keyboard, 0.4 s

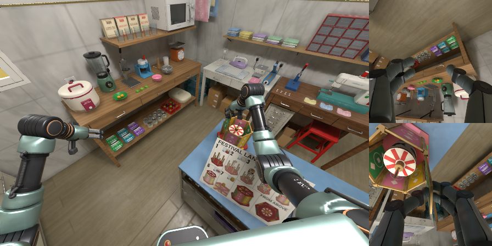R 275 528 559, -8 94 34, -99 -10 5, 0, tips 0 -8 144, 12 7 146, -12 6 146. L -439 488 369, -7 87 49, -99 0 -14, 56, tips 0 37 145, 12 -36 146, -12 -36 146. Base. Camera 804, 0 73 69, 100 0 0

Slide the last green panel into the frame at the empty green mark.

R> f53 thumb 0 -1 1 index 0 -1 -1
